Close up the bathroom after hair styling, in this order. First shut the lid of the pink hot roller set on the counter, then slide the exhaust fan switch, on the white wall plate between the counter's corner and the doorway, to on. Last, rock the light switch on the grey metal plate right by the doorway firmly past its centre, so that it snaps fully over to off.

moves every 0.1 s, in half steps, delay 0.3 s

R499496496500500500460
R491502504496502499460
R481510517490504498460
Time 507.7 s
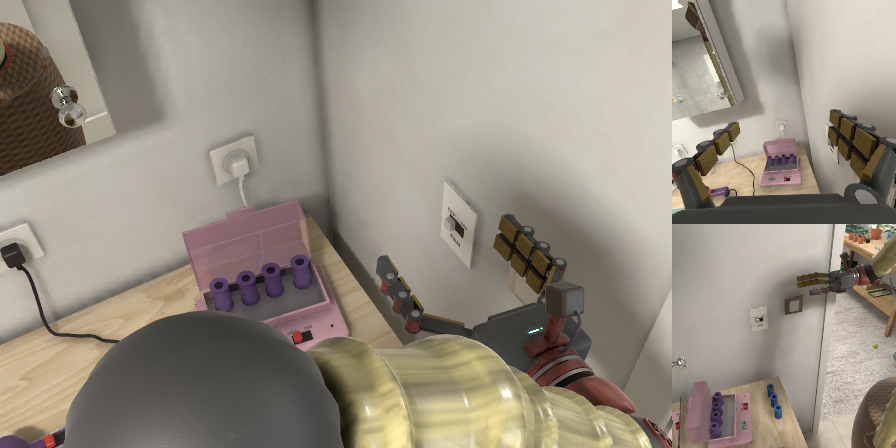C548 R519652374457507590590517541132e481572280

R465522536483506495500
R451532554475508491460
R439538566471512491460
R434540569467514490460
R434540569467514490460
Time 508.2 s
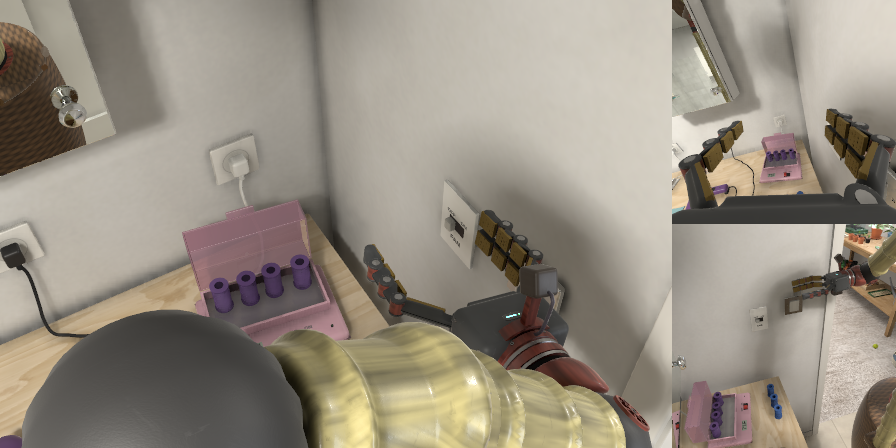C548 R514655380460515591591518537121e478571280

R434540569467514490460
R435542567469516490460
R435540567470516488460
R433540567474516489460
R431540567476514489460
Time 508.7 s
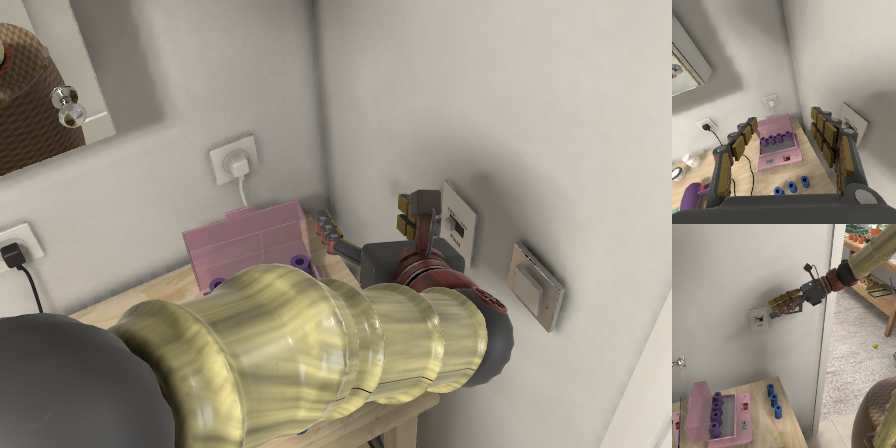C548 R499665397471540587595519523087e466569278

R429544564477514490460
R431542567481514490460
R431544565485514491460
R429546564487512492465
R430548562489512492500
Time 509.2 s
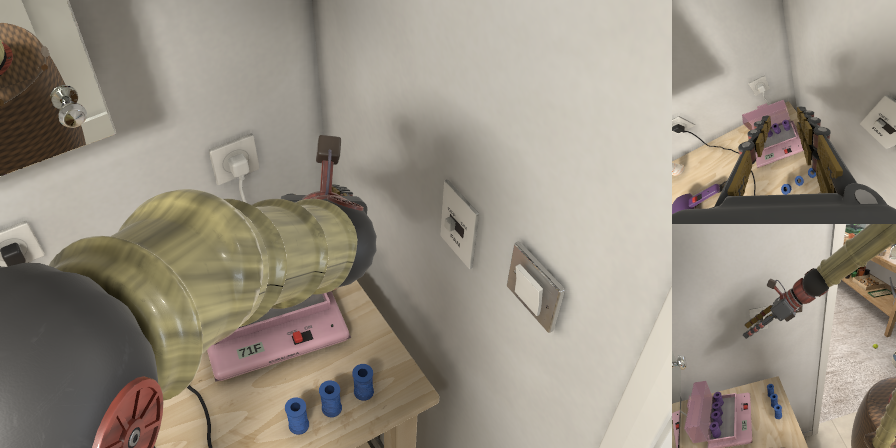C548 R480678417488563577599513504039e463569284

R430548562491512494500
R430550560495512495500
R430550560497510493500
R430552558499510494500
R430552560501510494500
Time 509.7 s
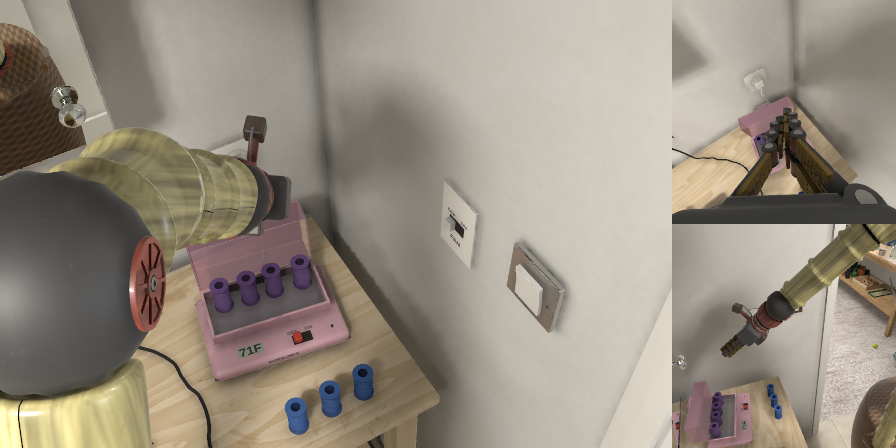C548 R462691434501571570599507492000e459574302

R430556560503508494500
R430556560507508495500
R430558558509508496500
R431558556509508496500
R433556555509506498500
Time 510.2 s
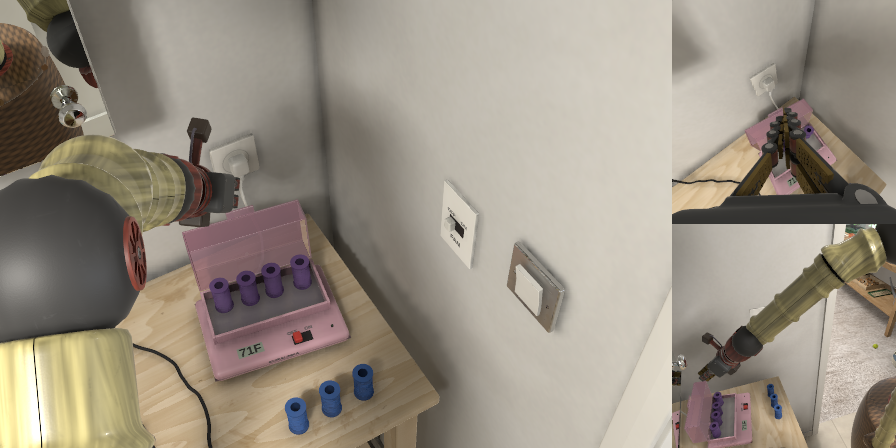C548 R444706450511572569599501483000e451590318

R438554552511506498500
R450544542511504498500
R464532528508504499500
R481514515
R491504502504500501500
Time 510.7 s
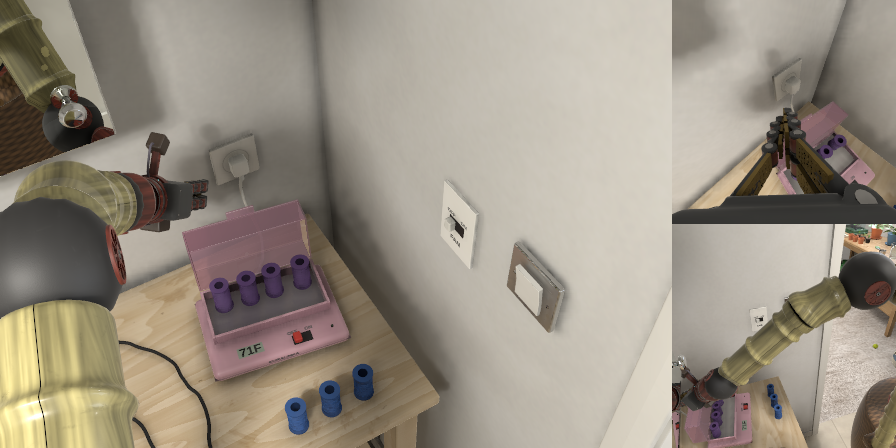C548 R427721465518567572597499476000e440609332

hold
hold
hold
hold
hold
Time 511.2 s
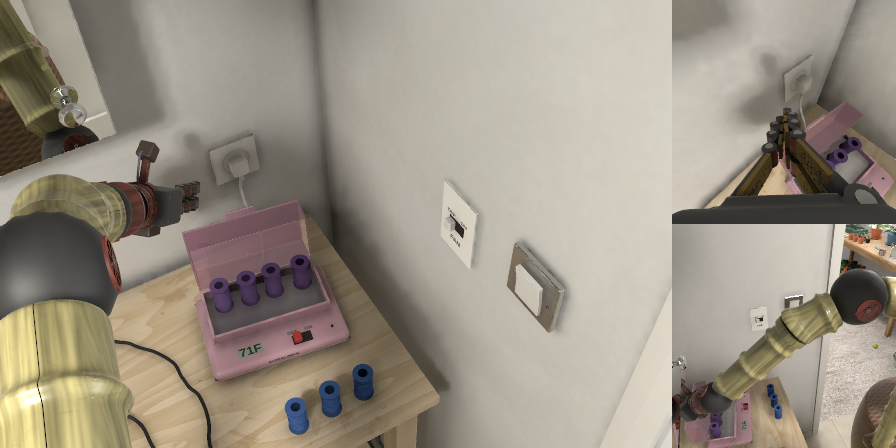C548 R424725468519564574597500475000e436616336

R499494496
R499492494
hold
hold
hold
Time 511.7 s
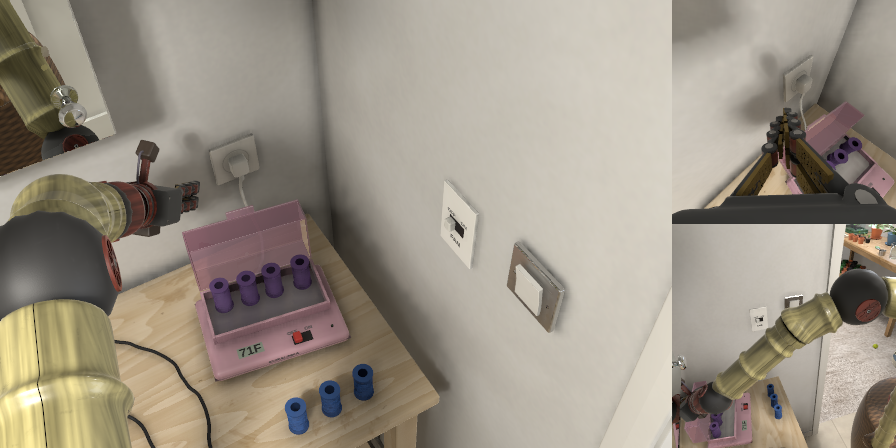C548 R424725468519564574597500475000e436616336

R503514507
R507530516
R512548525
R513552529
R515556527500502500500
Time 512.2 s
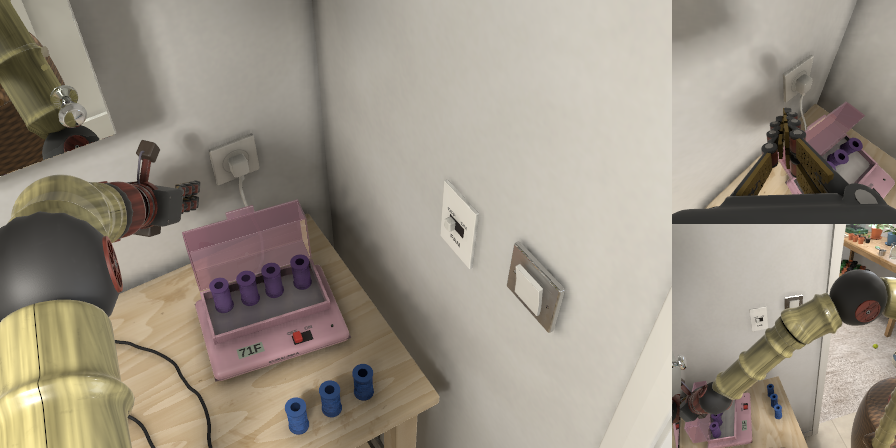C548 R424725468519564574597500475000e436617336

R515548519
R516520489
R519490455
R522470435504500499500
R523476429
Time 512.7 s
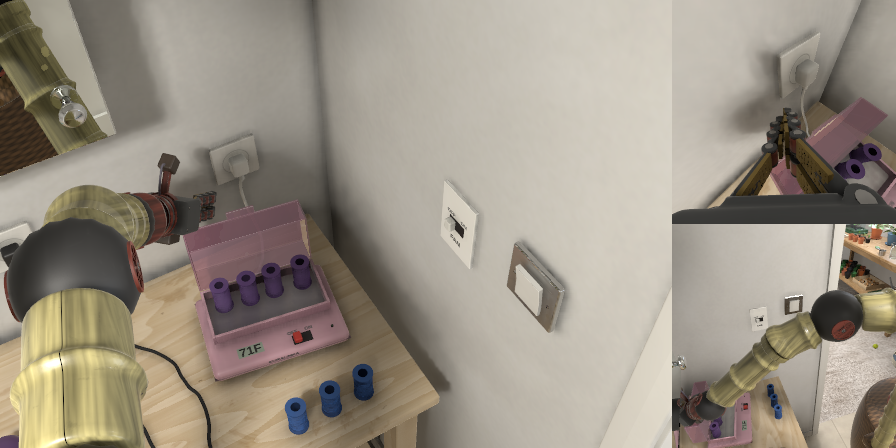C548 R428740476520565574597500474000e436628344

R523490431
R520498435500500500500
R520506435
R523514433
R522518435
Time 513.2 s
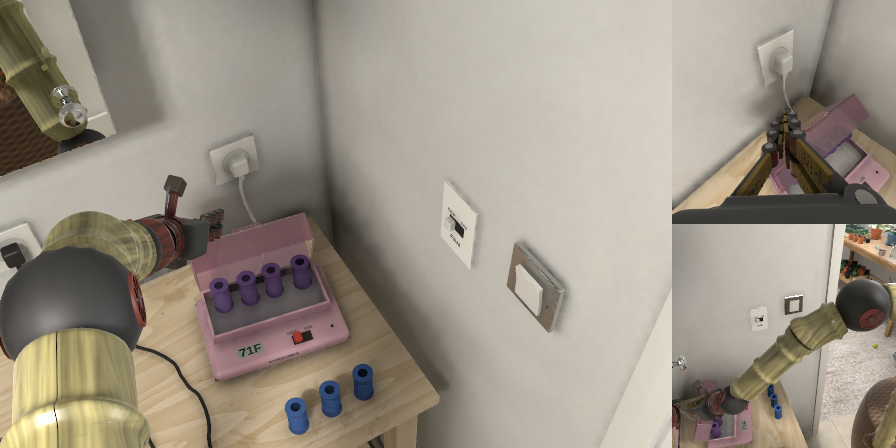C548 R433736460520563575597500474000e440623333

R519522440502500498500
R515524450
R512524459
R509520471
R506518479
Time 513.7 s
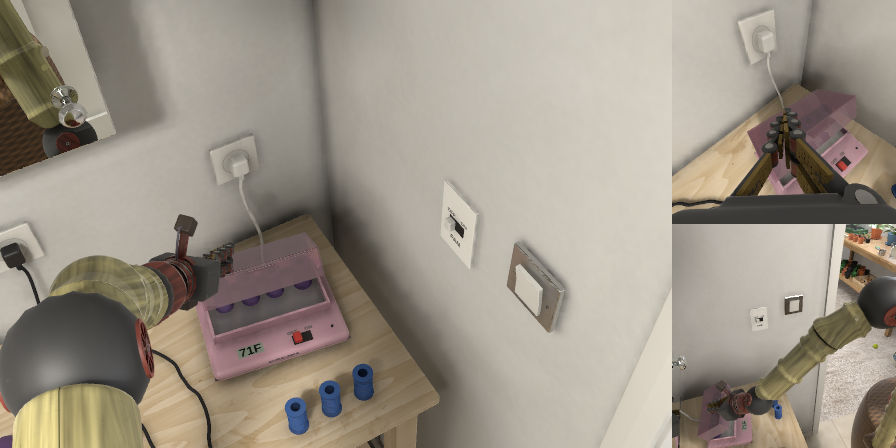C548 R438740446520562576597500475000e444623321

R505512485
R502510488
R502506490502500500500
R501506492
R501504492
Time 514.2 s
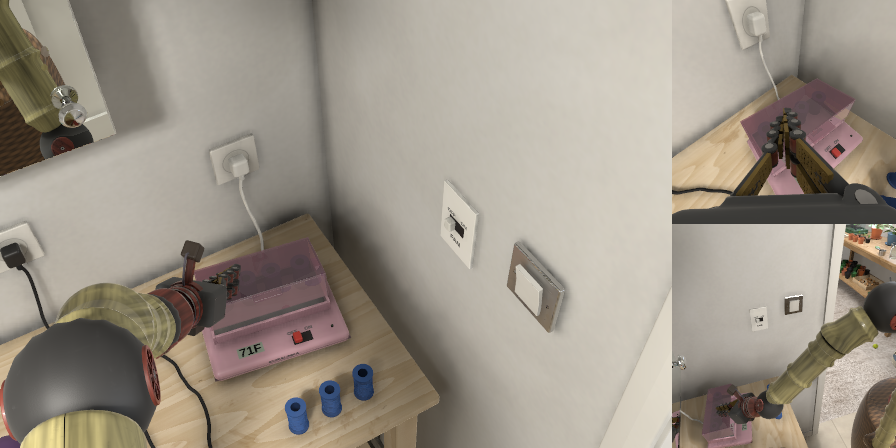C548 R441746439520562576597500475000e445626317

hold
R499502494
R499502496
R499504496
R501502496
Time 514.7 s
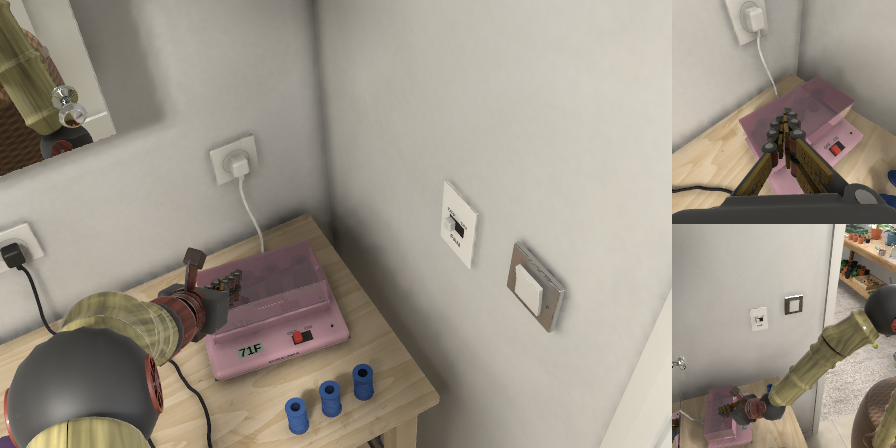C548 R441748438520562576597500475000e445628316

R501502496
R501500496
R501502496
hold
hold
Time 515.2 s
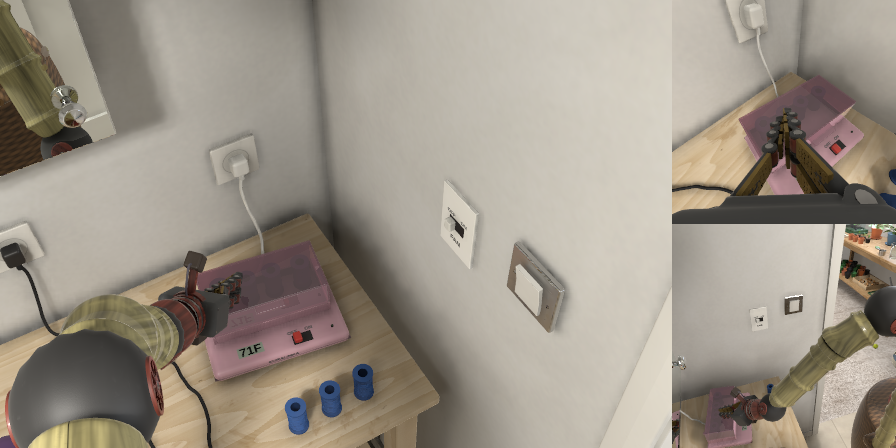C548 R441749437520561576597500475000e445629316

R506480491
R513458486500502500500
R528426483502506500500
R545410476502510498500
R566410474502518498500
R580418472502524498500
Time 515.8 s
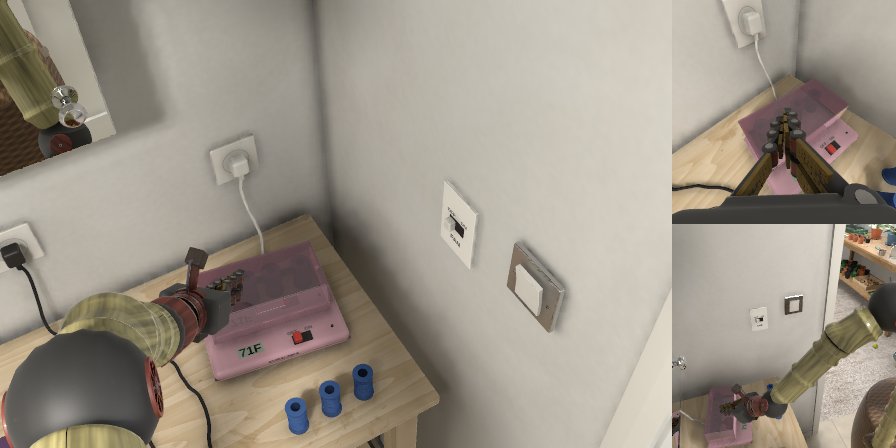C548 R443744436521561576597500474000e446626314

R590426474503528496500
R593428472503528496500
R595428471503528496500
R595426471503528496500
R593426470503530494500
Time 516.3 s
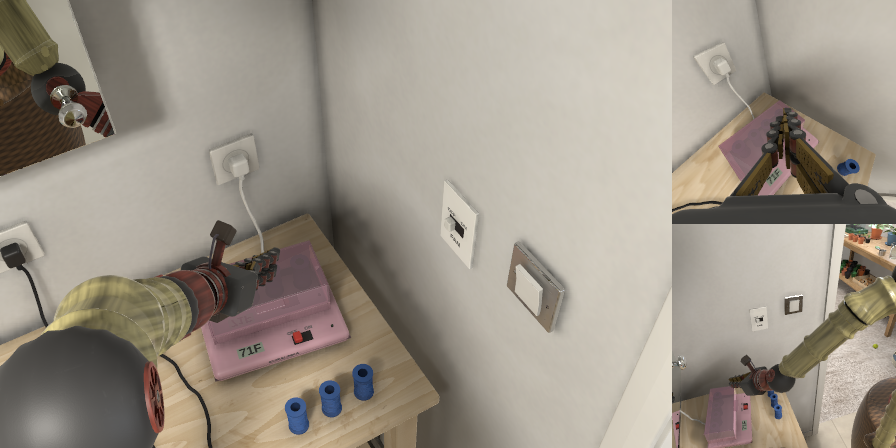C548 R461724430534559573591500458000e451611305

R593428470503530494500
R593428470505530497500
R593428470505528497500
R591430472503528496500
R582434472503526496500
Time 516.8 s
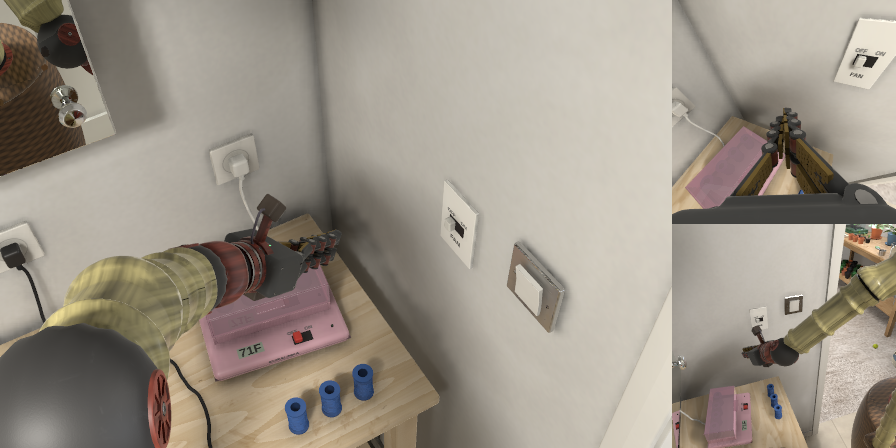C548 R485707423552556565578499438000e455601299

R563448479503522496500
R543464486503514496500
R522480492500508498500
hold
hold
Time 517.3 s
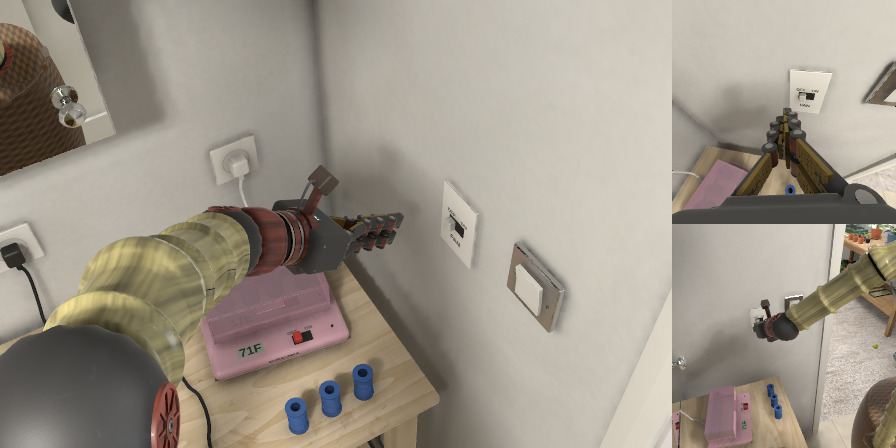C548 R505692418565554554564500423000e458595294

hold
R511506504
R526518513
R538528523
R542530528
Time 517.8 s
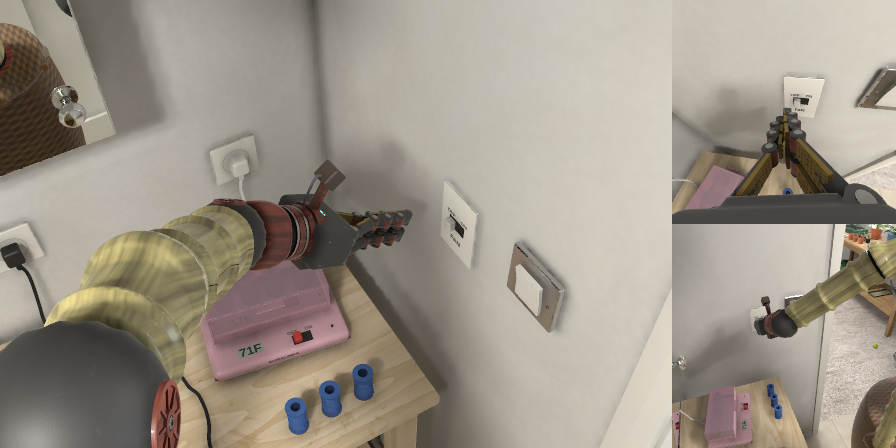C548 R507691418566553553562500422000e458594294

R537524521
R528516513
R521506508
R520504504
R517502497
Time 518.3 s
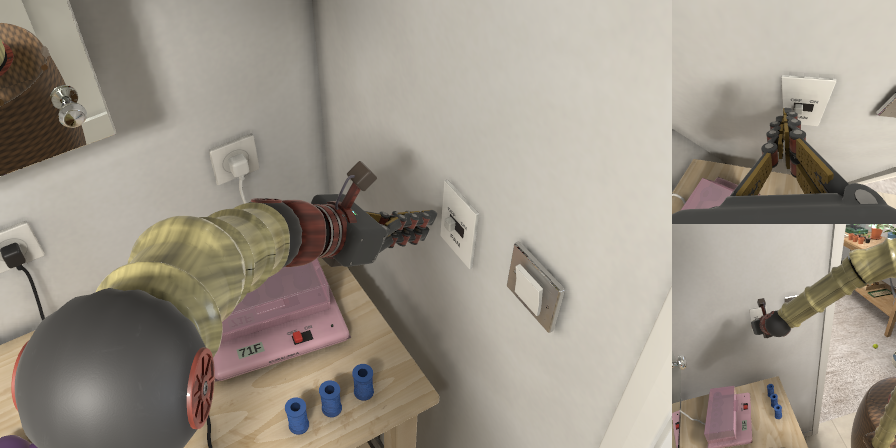C548 R517698424566554552562500422000e461598302

R512500490
R511498482
R512498478
R515498476
R512498478
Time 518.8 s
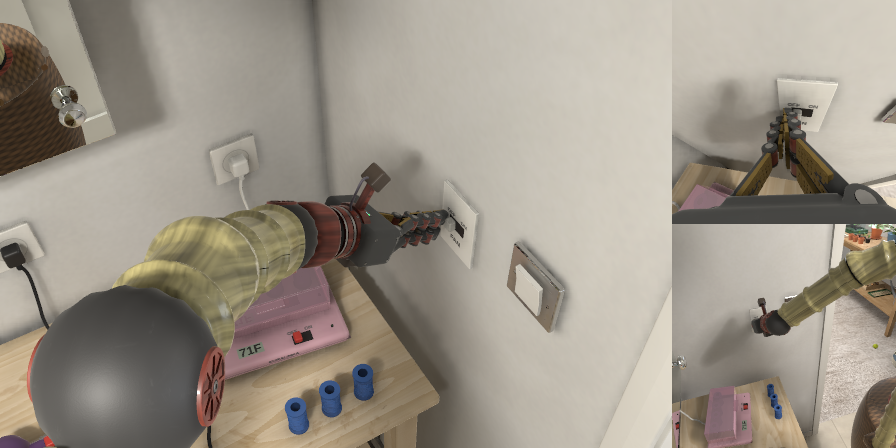C548 R520700425566553553563500422000e463600304

R510498481
R509498483
R509498483
hold
hold
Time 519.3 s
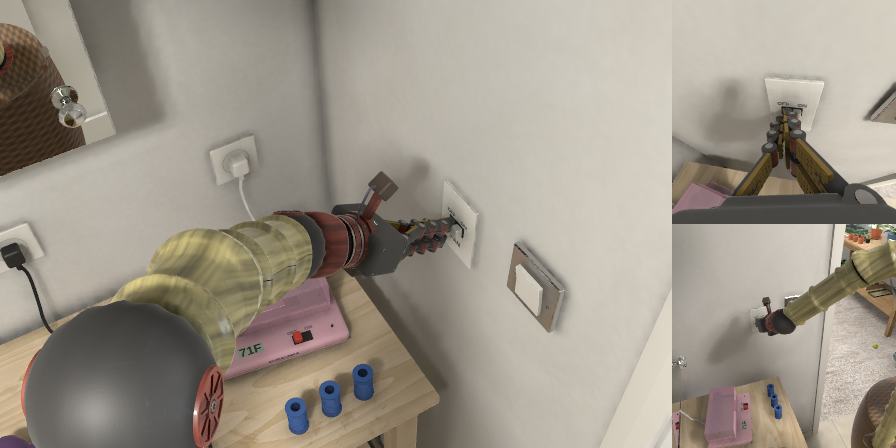C548 R522700421566553554563500423000e463599301

hold
hold
hold
R493490480
R477482469
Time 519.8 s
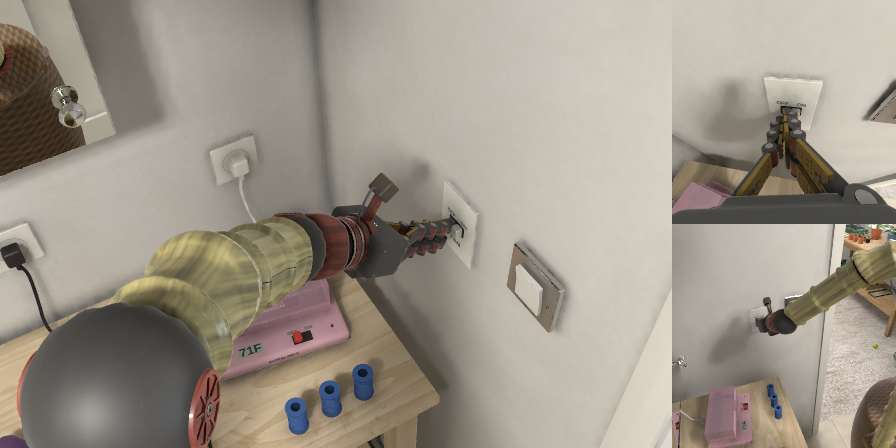C548 R522700421565553554564500423000e463599300

R468468441500506500500
R471454417500506500500
R496448410500506502500
R523456411498508502500
R539460412498508502500
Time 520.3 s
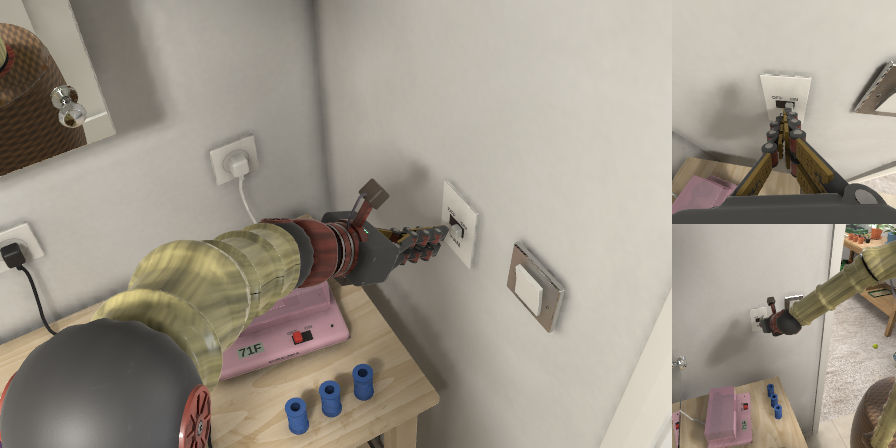C548 R519697416566553553563500422000e461597295

R543460410498508502500
R541456408497508504500
R536460413498508502500
R527468432498506502500
R518480457
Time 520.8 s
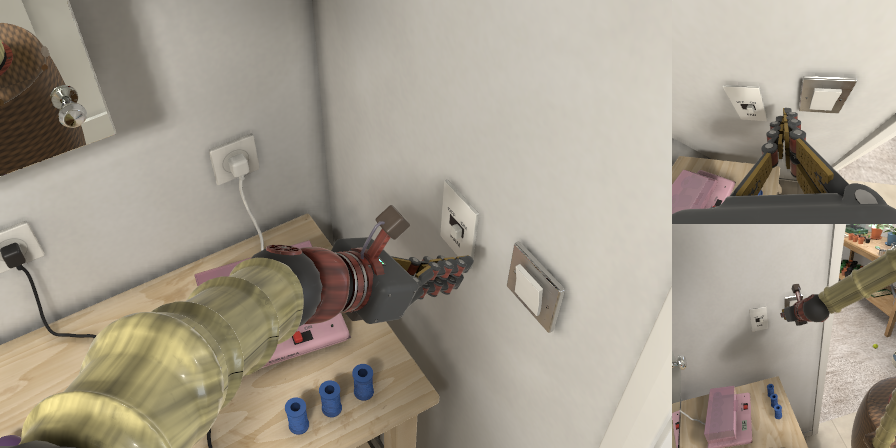C548 R525685391568555549558501419000e459590274

R510488479
hold
R499496496500502500500
hold
hold
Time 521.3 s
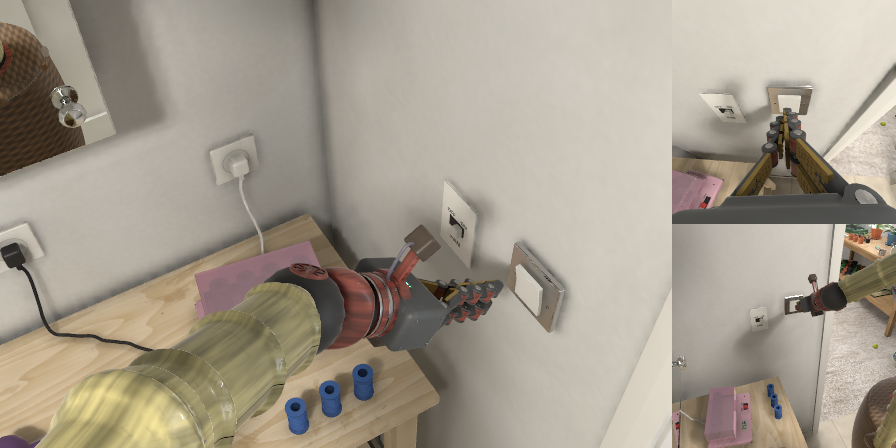C548 R531680380569556547556500417000e456586262

R514510501
R527522509
R532526514
R528518511
R521510506
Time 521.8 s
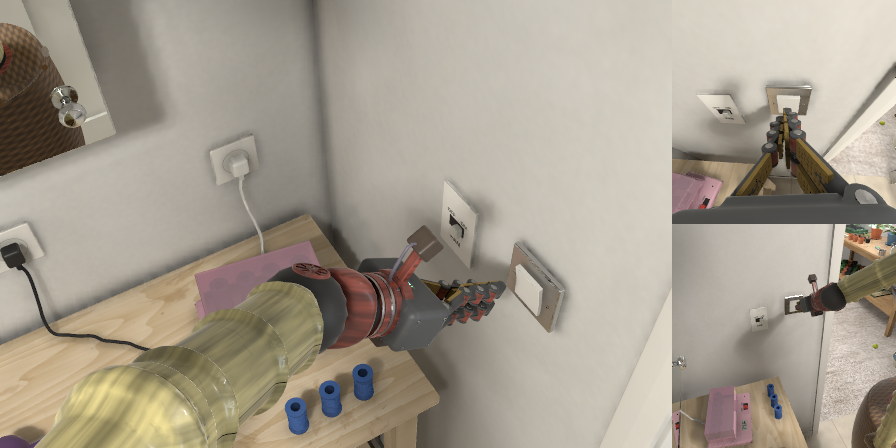C548 R532681380569556546555500417000e456586263

R516502503
R513496505
R515496505
R515496507
R515498507
